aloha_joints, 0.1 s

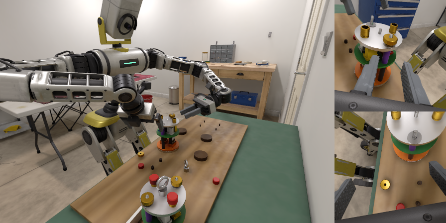R joints 95 68 -103 123 -61 64 -64, 321 -157 148, -19 55 -81, 95 33 0, 110. L joints 74 38 -94 82 -25 76 -103, 378 42 139, -56 -78 -29, -81 58 0, 34. Torso joints 376. Base. Camera 704 -578 424, -52 77 -36, 83 55 -2
[1.292, 0.659, -1.644, 1.426, -0.429, 1.327, -1.789, 0.31, 1.661, 1.195, -1.791, 2.143, -1.061, 1.114, -1.123, 1.00, 0.376, 0.000, 0.000, 0.000]

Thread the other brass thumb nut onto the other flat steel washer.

[1.092, 0.706, -1.578, 1.430, -0.325, 1.186, -1.910, 0.31, 1.687, 1.108, -1.860, 2.263, -1.363, 1.152, -0.908, 1.00, 0.376, 0.000, 0.000, 0.000]
